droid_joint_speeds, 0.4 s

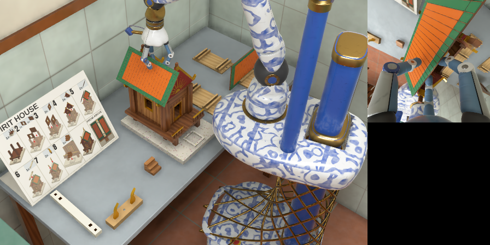R joints -20 12 -19 109 9 58 104, 463 38 328, 1 6 -100, -30 -95 -6, 41, tips 0 -26 146, 25 15 147, -26 16 146. Torso joints 573. Base. Camera -162 1260 1408, 27 -65 -71, -92 -39 0

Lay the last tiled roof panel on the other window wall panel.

[-0.02, -0.07, -0.02, -0.06, -0.11, 0.12, 0.05, 0.72, 0.000, 0.000, 0.000, -0.001, -0.003, 0.001, 0.014, -0.008, 0.002, 0.000, 0.000, 0.000, 0.000]
